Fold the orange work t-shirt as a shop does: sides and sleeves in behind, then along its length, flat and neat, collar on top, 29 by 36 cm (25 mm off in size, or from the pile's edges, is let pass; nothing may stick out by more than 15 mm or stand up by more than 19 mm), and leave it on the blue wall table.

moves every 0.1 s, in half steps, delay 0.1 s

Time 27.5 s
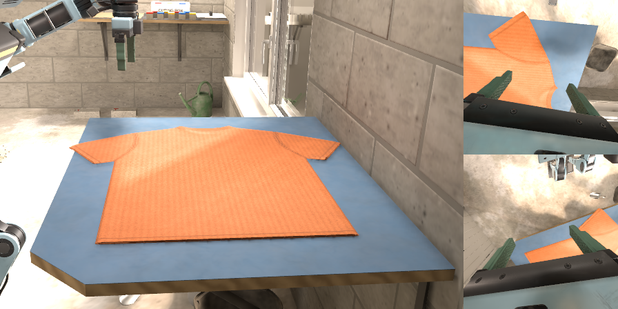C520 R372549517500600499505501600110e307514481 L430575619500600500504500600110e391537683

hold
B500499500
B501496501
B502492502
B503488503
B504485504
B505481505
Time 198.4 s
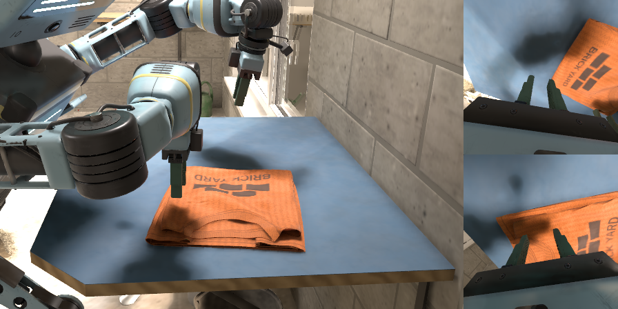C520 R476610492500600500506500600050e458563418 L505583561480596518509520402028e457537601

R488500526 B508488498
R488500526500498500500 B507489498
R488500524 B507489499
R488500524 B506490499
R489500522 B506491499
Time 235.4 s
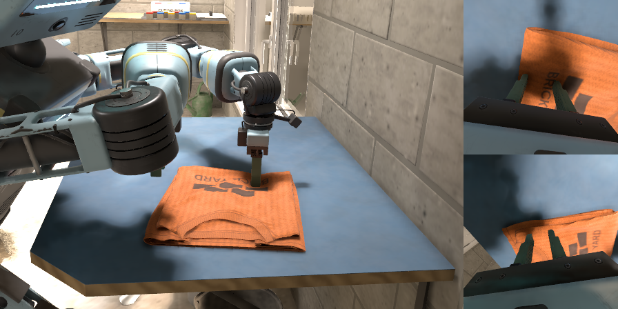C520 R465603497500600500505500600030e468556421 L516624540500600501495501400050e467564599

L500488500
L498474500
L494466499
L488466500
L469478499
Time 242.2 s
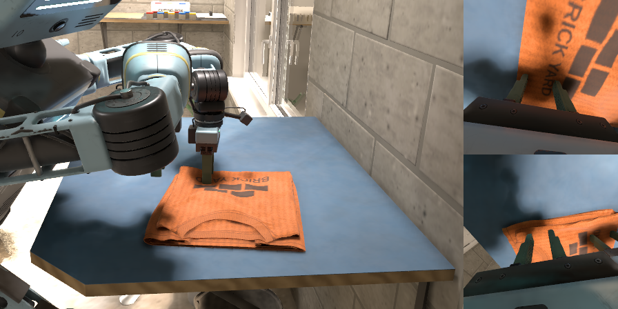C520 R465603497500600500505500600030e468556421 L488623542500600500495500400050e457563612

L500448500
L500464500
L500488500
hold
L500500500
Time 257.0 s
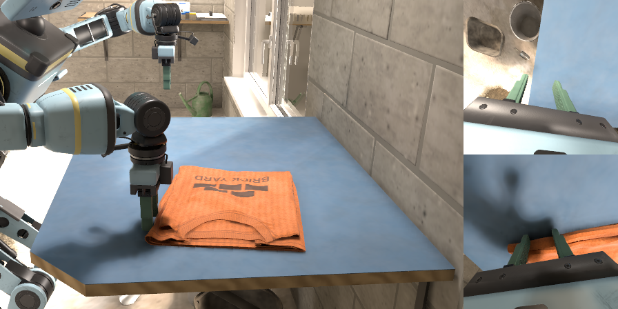C520 R462625484500600500505500600045e392567452 L452600667500600501506501400050e402558723

R490492502
R486486500
R484480501
R486468500
R488464500
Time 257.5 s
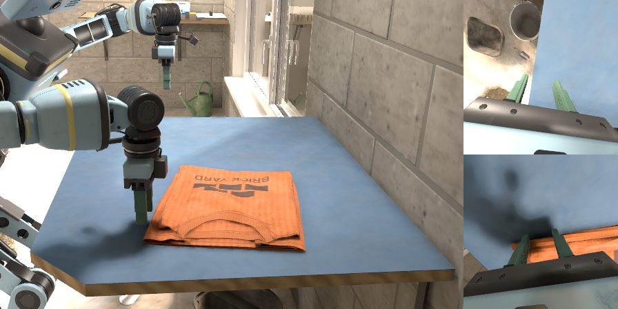C520 R459621485501600500505500600045e389567451 L452600667500600501506501400050e402558723

R494476499
R498492500
hold
R500500500
R499498504500500500540
R490482526498500500540
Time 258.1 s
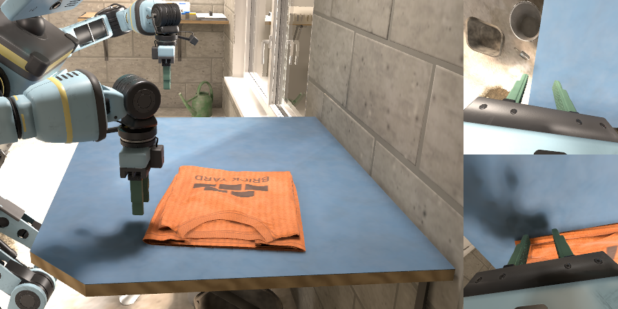C520 R457617485500600500505499600045e388566451 L452600667500600501506501400050e402558723

R480466552498500500540
R476458563500500502540
R476456565500500502534e518472511
R476458565e520470513
R476460567
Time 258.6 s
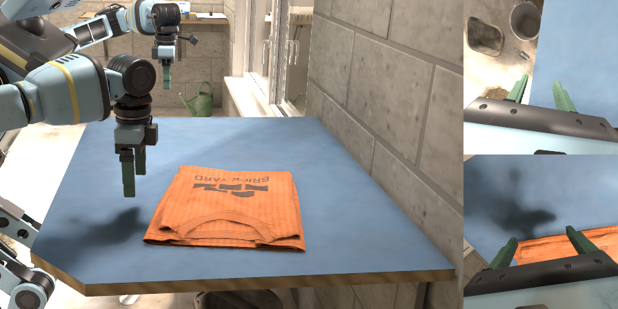C520 R453608497500600500505500600105e391563452 L452600667500600501506501400050e402558723

R478474578
R479488593500498500500
R480496601500496502500
R480498601e558468543
R480496601500498500500e559466549
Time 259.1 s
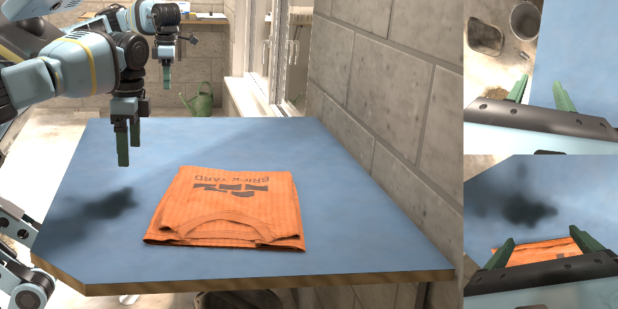C520 R447602520500600499504501600110e402556459 L452600667500600501506501400050e402558723

R480496601500498500500e557464554
R480496601500496500500e558468559
R480496601e558468568
R480496601e555470574
R482496598502498502500e549470579
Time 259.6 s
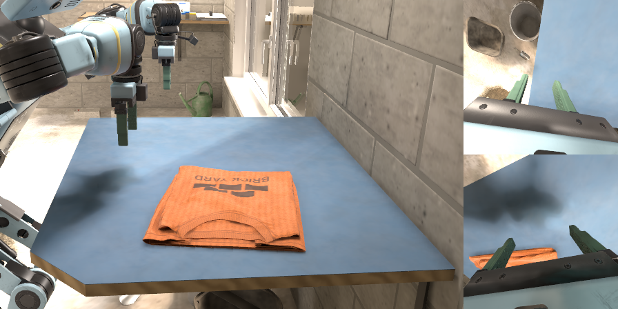C520 R442601547500600499501501600110e418546475 L452600667500600501506501400050e402558723

R480494601502496502500
R482494600
R480496601500498500500
R480496601500498500500e532480596
R480496601502496500500e524480597
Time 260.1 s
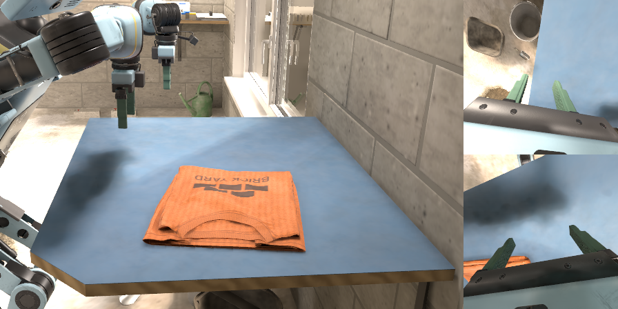C520 R437600574500600499499501600110e430540498 L452600667500600501506501400050e402558723

R482496600e518484598
R482496600500498500500e512488599
R481496594500498500500e507492594
R487496559
R495498519502498500500
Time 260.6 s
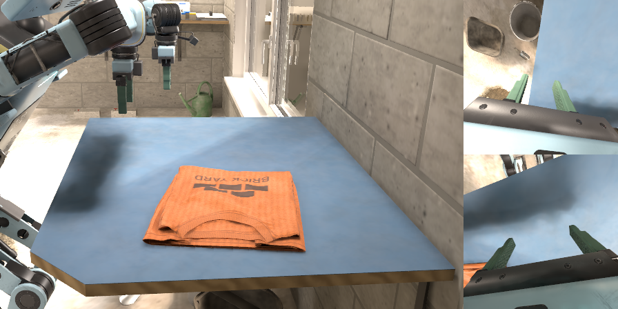C520 R432598601500600499497501600110e435536525 L452600667500600501506501400050e402558723

hold
hold
hold
hold
R511502468502514498460
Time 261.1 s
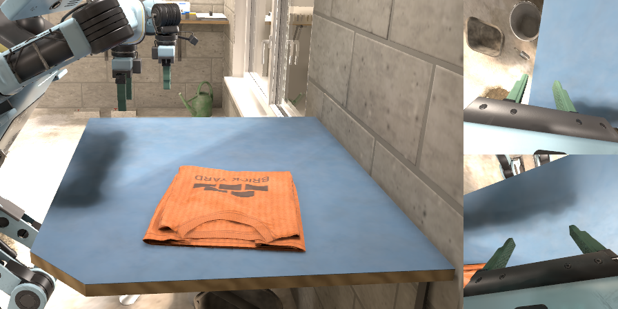C520 R431598604500600500496500600110e435536528 L452600667500600501506501400050e402558723

R522506436502528498460
R526506423504534497460
R524506423504534497470e495522418
R524506425502534498500e491524420
R526506423502534498500
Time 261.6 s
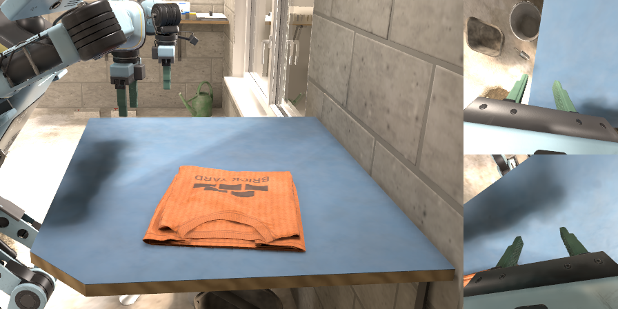C520 R436599589502600502519498598069e434538511 L452600667500600501506501400050e402558723

R524504423501534496500
R524504423503534495500
R524506425504534497500
R526506425502534498500e467512432
R524506425502534498500e465516435
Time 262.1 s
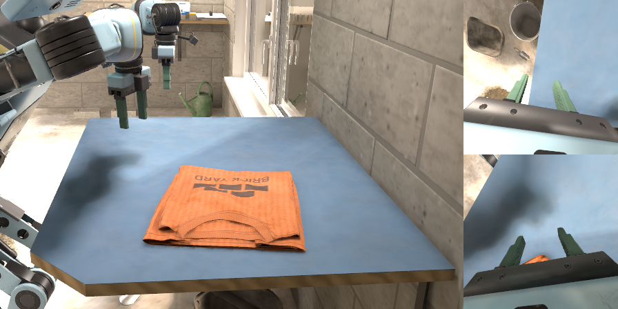C520 R443601568506600504549494587067e427542490 L452600667500600501506501400050e402558723

R524504425503532495500e467534434
R524506423501534496500
R526506423502534498500
R526506425504534497500
R526506423504534497500
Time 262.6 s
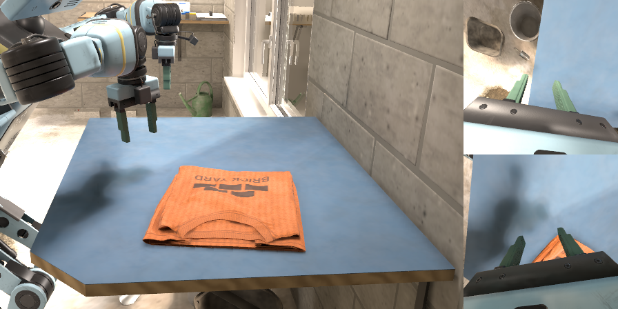C520 R449603547510599504573491567067e418549473 L452600667500600501506501400050e402558723

R526506423501534496500
R526506425501534496500
R526506425502534498500e458516464
R524504423504532497500e456516467
R526504423503532495500e459514472
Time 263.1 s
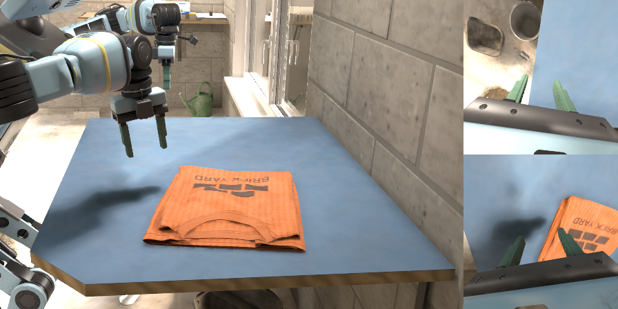C520 R456604527513599503590487541067e406555462 L452600667500600501506501400050e402558723

R526506423501534496500
R526504423502534498500
R524504423504534497500
R524506423503534495500
R524508425501532496500
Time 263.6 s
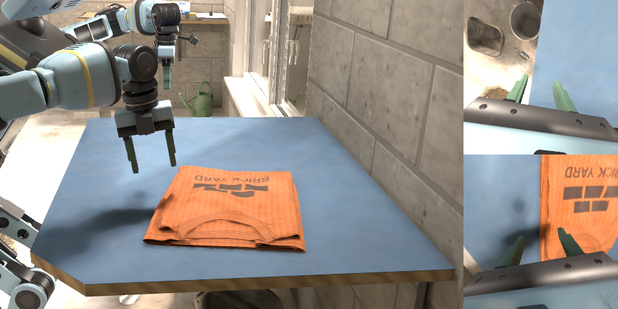C520 R463606506517599501598483510067e396560455 L452600667500600501506501400050e402558723

R519520430502520498500
R513532433
R510540436
R509538442
R504524465
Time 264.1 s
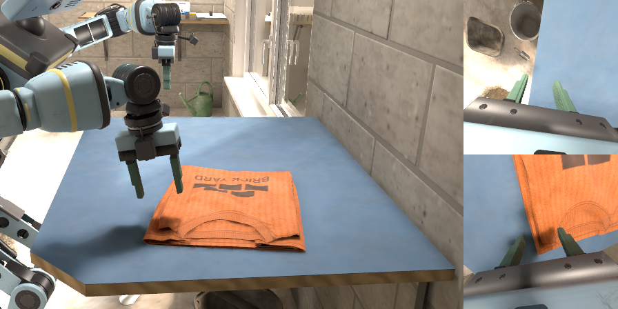C520 R467612486518598500598482495067e389566451 L452600667500600501506501400050e402558723

hold
R500498500
hold
hold
hold
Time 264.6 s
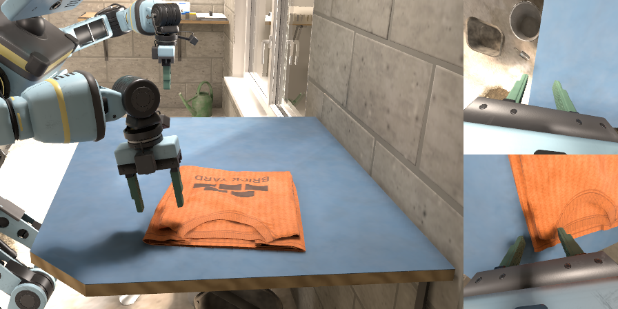C520 R467615482518598499598482495067e387567450 L452600667500600501506501400050e402558723

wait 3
R502514498
R503530493
R500536490
R501532492e496502501
R499524496e498498500
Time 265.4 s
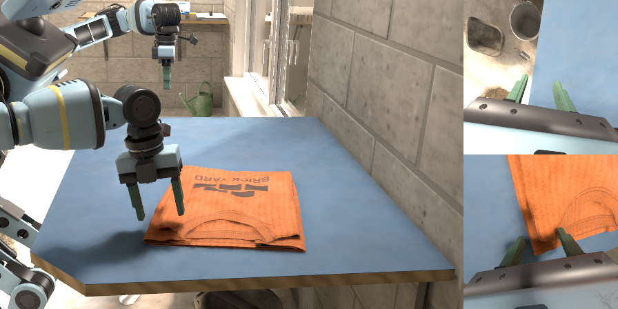C520 R468620481518598499598482495067e387568450 L452600667500600501506501400050e402558723

R500516498
R500512500
R500508500
hold
hold
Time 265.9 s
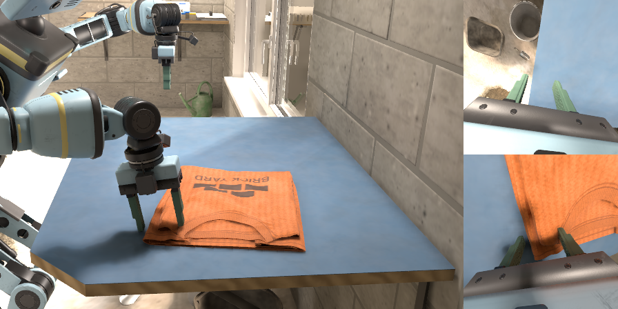C520 R468624480518598499598482495067e387568450 L452600667500600501506501400050e402558723

R500500500500500500491
hold
R500498500
hold
R500498500500500500493
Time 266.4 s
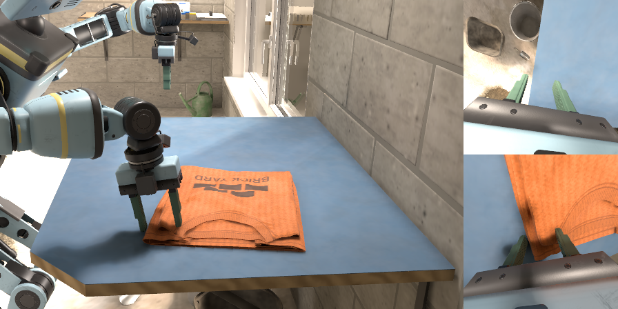C520 R468624480518598499598482495058e387568450 L452600667500600501506501400050e402558723

hold
hold
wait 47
R500500500500500500490
R500498500
hold
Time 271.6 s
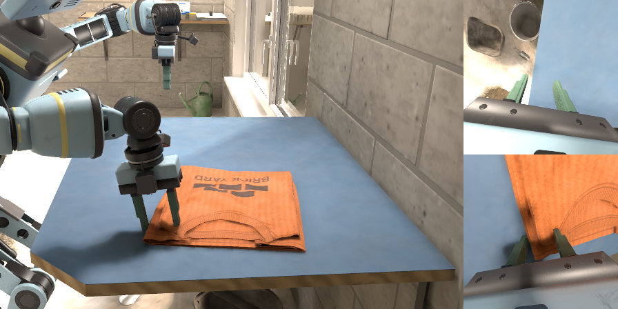C520 R468624480518598499598482495047e387568450 L452600667500600501506501400050e402558723

hold
R500500500500500500494
hold
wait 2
R500498500
hold
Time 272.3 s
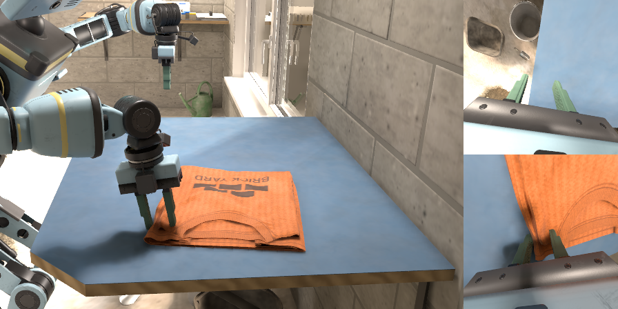C520 R468624480518598499598482495035e387568450 L452600667500600501506501400050e402558723

hold
hold
R500496500
R498492500500498500503
R498488500
R496482501500500500513
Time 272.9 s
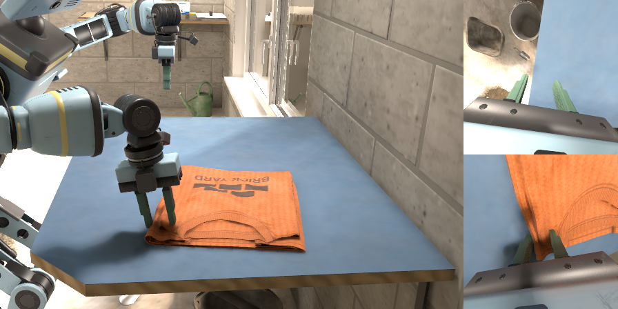C520 R468623480518598499598482496037e387568450 L452600667500600501506501400050e402558723

R496476503
R495470505500500500516
R496464513
R499462516
R500476512
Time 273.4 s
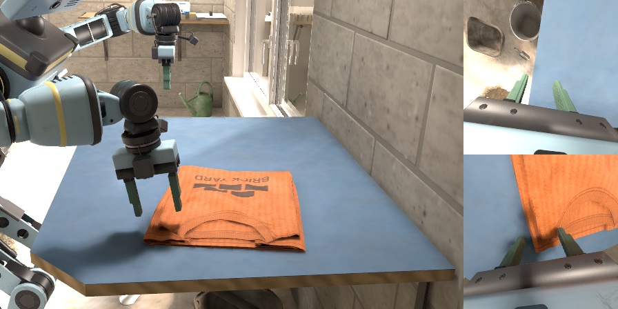C520 R467616481519598499598481496066e386567450 L452600667500600501506501400050e402558723

hold
R500500500
hold
R499498504500500500540 L500500500500500500540
R490486528498500500540 L500500500500500500540
R480472552498500500540 L500500500500500500540
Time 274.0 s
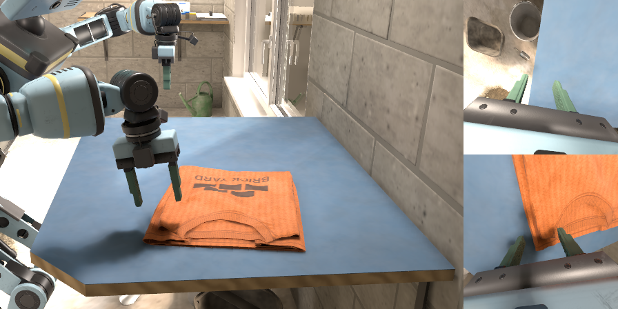C520 R466613483518598499598482496068e387566450 L452600667500600501506501400055e402558723

R476466565500500500528 L500500500500500500540
R476466565500502502500
R478466564 L500500500
R476468567500498502500
R475478581498490502500
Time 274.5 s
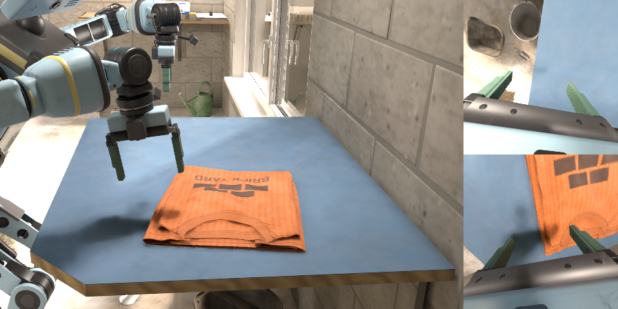C520 R461604499518598499598482495110e392562453 L452600667500600501506501400110e402558723

R471490596499484504500
R470496600499480506500
R470494602499480506500e557470541
R472494602499480506500e558464547
R472494602499480506500e562466557
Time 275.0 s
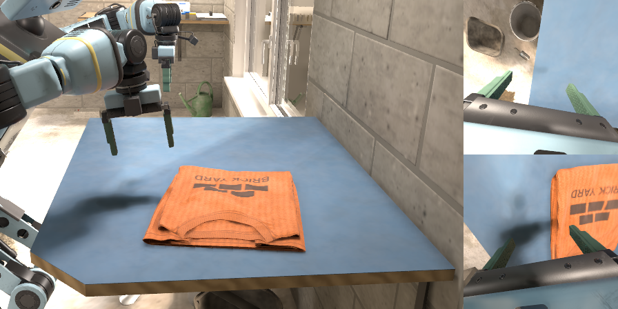C520 R454600524515599499599486509110e404556460 L452600667500600501506501400110e402558723

R472494602499480506500e560470557
R470496602499478506500e562474567
R470496602499478506500e558474572
R472494602499480506500e555474578
R472494602499480506500e552478585
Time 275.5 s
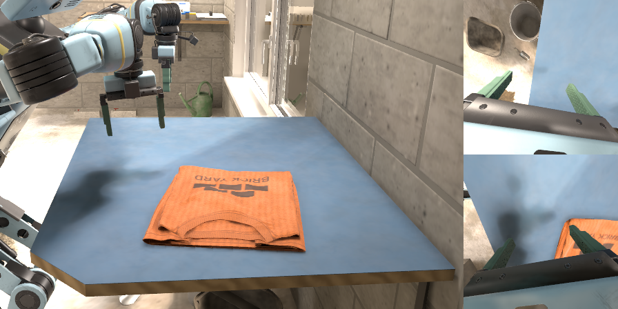C520 R446599552509600500595491528110e421548478 L452600667500600501506501400110e402558723

R472494600499480504500e545476588
R470494602501480504500
R472494602501480506500
R472496600499480506500
R472494600499478506500e523488602
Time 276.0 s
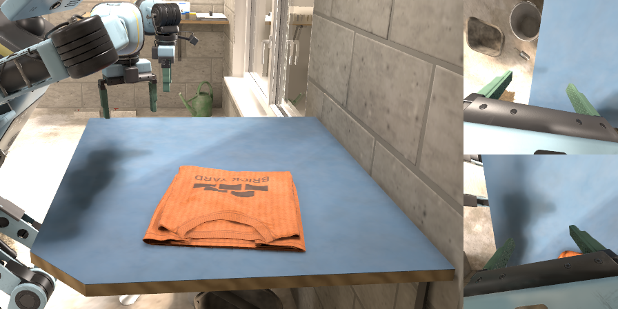C520 R438597580504600500589496546110e433542503 L452600667500600501506501400110e402558723

R470494602499478506500e515488603
R473494596499482504500
R483496559500488502500
hold
hold
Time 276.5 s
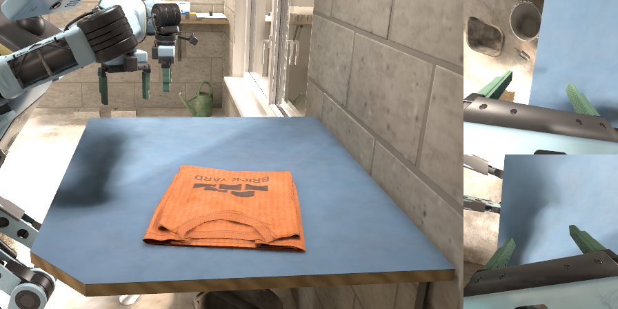C520 R431596604500600499580501560110e437540528 L452600667500600501506501400110e402558723

hold
hold
hold
hold
hold
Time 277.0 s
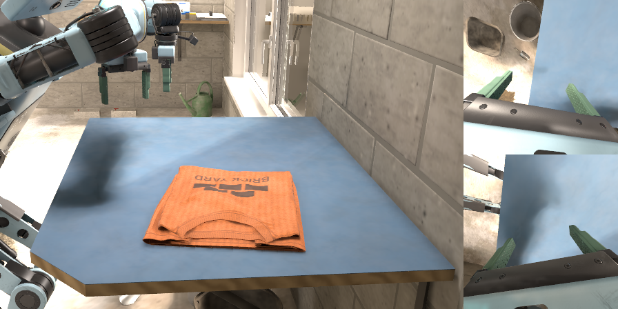C520 R432596604500600500580500561110e437540527 L452600667500600501506501400110e402558723

hold
hold
hold
hold
hold
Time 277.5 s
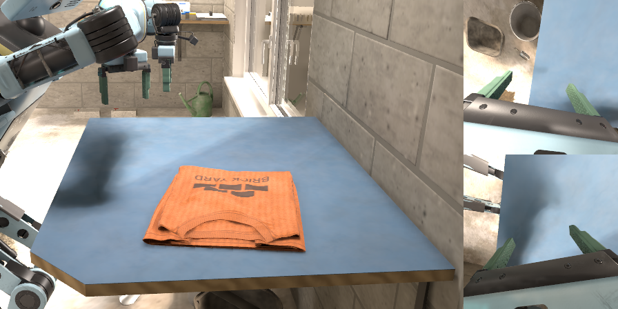C520 R432596604500600500580500561110e437540527 L452600667500600501506501400110e402558723

hold
hold
hold
hold
hold
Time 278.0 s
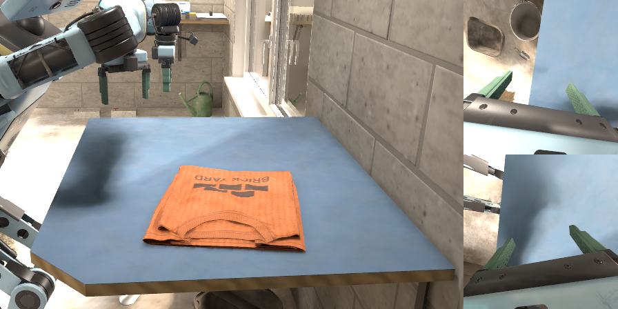C520 R432596604500600500580500561110e437540527 L452600667500600501506501400110e402558723

done
